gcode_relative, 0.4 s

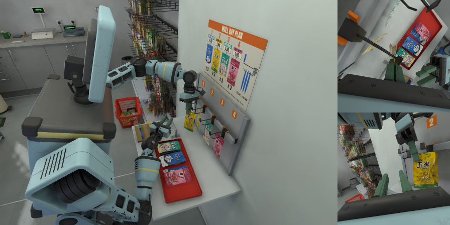R 446 168 1019, 70 71 12, 71 -71 1, 30. L 570 166 1040, -10 -27 -96, -92 -34 19, 2. Base. Camera 207 -622 1674, 24 77 -59, 96 -29 0

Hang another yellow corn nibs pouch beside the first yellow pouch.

T2 G91 G1 X9.6 Y-3.4 Z2.8 A-0.3 B0.7 C-2.2 S0.1
